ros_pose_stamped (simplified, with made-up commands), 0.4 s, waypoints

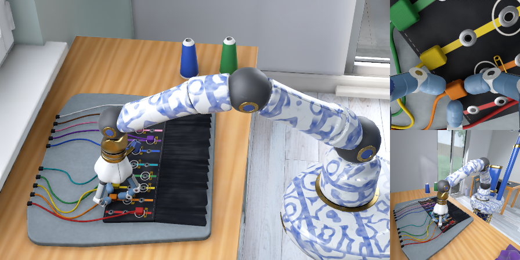R 653 -47 32, 11 -1 -99, -36 93 -5, 24, tips 0 -19 132, 17 10 133, -18 10 132. Camera 545 1085 1245, -7 -75 -66, -99 11 -2
pose: {position: {x: 0.6529, y: -0.0472, z: 0.0323}, orientation: {x: -0.182, y: 0.982, z: -0.015, w: 0.052}}
gripper: {position: 0.0235}
thumb: {thumb_x: 0.0000, thumb_y: -0.0194, thumb_z: 0.1321}
index: {index_x: 0.0172, index_y: 0.0096, index_z: 0.1326}
middle: {middle_x: -0.0175, middle_y: 0.0100, middle_z: 0.1324}

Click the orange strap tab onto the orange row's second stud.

pose: {position: {x: 0.6530, y: -0.0468, z: 0.0306}, orientation: {x: -0.181, y: 0.982, z: -0.020, w: 0.052}}
gripper: {position: 0.0031}
thumb: {thumb_x: 0.0000, thumb_y: -0.0079, thumb_z: 0.1256}
index: {index_x: 0.0005, index_y: 0.0004, index_z: 0.1212}
middle: {middle_x: -0.0010, middle_y: 0.0007, middle_z: 0.1215}
